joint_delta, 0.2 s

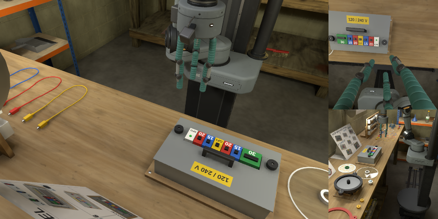R joints 40 -69 6 85 -34 107 129, 443 46 1056, 2 1 -100, 73 -69 1, 54. Torso joints 660. Camera 933 198 1401, -68 -32 -66, -45 89 3

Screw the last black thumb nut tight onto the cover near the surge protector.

R495497490501490522496526
